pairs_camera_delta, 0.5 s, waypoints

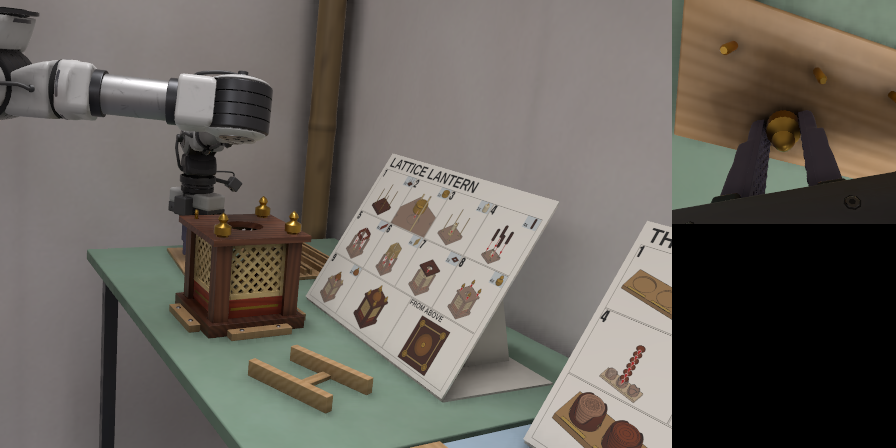R -283 53 1477, -9 97 21, 80 20 -57, 25. Base. Camera 420, 9 -97 -22

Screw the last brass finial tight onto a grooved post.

position x=+14 y=-51 z=-53 rotation rx=+2.8 ry=-27.5 rz=-6.0 grip=-6 | base forward=+0 left=+0 turn_left=+0.0
